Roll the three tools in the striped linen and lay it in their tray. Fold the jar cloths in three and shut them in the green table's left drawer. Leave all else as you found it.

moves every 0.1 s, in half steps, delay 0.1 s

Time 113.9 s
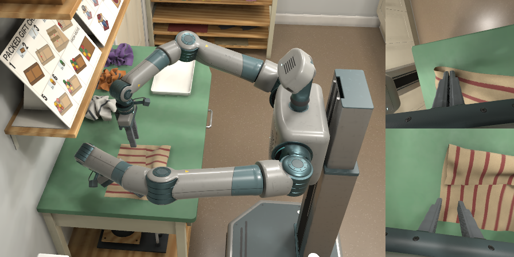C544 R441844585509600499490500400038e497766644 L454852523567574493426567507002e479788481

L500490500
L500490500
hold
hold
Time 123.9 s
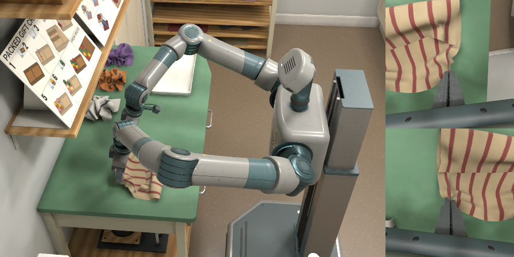C544 R437841581478598502490499400002e500759648 L432841532479598502490500400002e494749465

R548472497502500512500e520464516 L548472497500500512500
R550474497500500510500e520466512 L550474497500500510500e520482472
R552476495500500510500 L552478497500500510500e516498466
R552480497500500510500 L552480495502500510500
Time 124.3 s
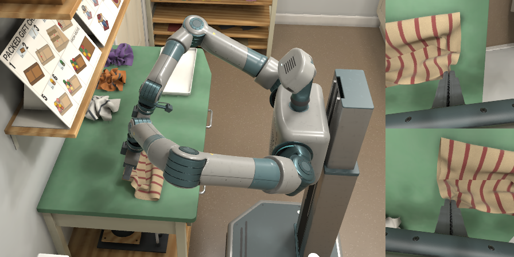C544 R445836580470595503490500400002e505752651 L440836532471596503490500400002e499743460

R554484497502500508500 L554484495502500510500
R554488497502500508500 L554486497502500508500
R556492495502500506500 L556492497500500506500
R556498495500500506500 L556498497500500506500
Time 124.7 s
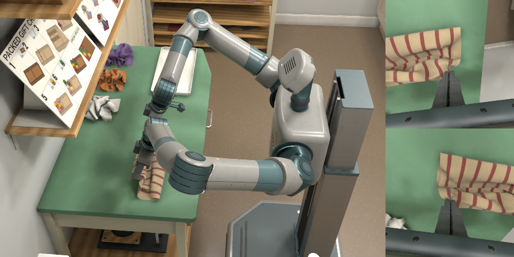C544 R454833579464593503490500400002e508747654 L450833531464593504490500400002e503741454

R556504497500500504500 L556504495
R556510497500500504500 L556510495500500504500e510490490
R554516497 L554514495
R554520495500500502500e500494492 L552518497
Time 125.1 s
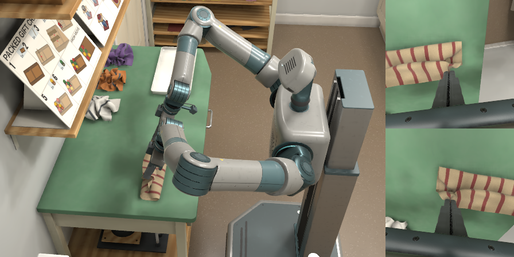C544 R464834578461592503490499400002e510745654 L459834530461592504490500400002e506739451

R552524497500500502500 L552522497500500502500
R550526497 L550526495
R546530497 L548530495
R544532497 L544534497
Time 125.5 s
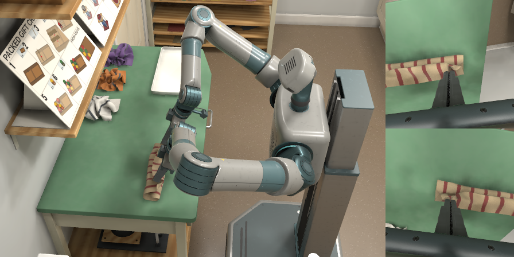C544 R473838578459591503490499400002e510744653 L468838529459591504490500400002e506739451

R540532496 L538532496
R534528496 L534528498
R526522498 L526520498
R520514498 L520514500e492504508
